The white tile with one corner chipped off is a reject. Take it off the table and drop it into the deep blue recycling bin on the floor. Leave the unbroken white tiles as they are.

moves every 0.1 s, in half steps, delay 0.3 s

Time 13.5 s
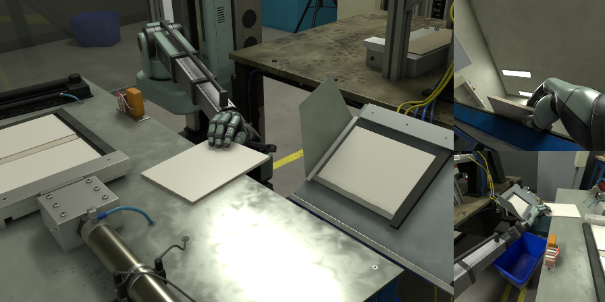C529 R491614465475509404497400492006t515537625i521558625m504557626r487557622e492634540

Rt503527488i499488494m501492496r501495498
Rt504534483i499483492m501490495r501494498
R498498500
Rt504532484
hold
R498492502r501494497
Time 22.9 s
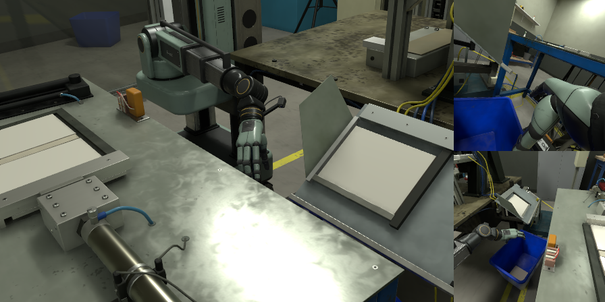C529 R511659513515593467469472409096t515488623i521605624m504606625r487607622e496619578

hold
hold
hold
hold
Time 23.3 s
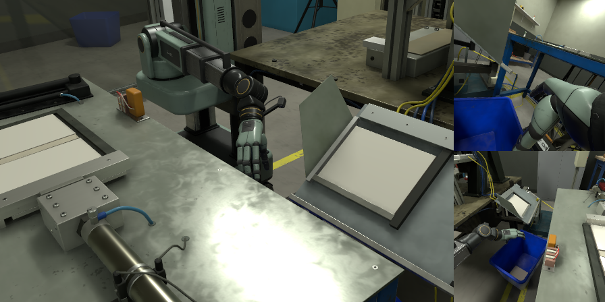C529 R511659513515593467469472409096t515488623i521606624m504606625r487607622e496619578

hold
hold
hold
hold
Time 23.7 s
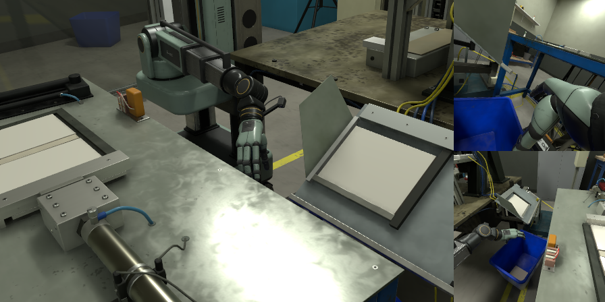C529 R511659513515593467469472409096t515488623i521606624m504606625r487607622e496619578

done
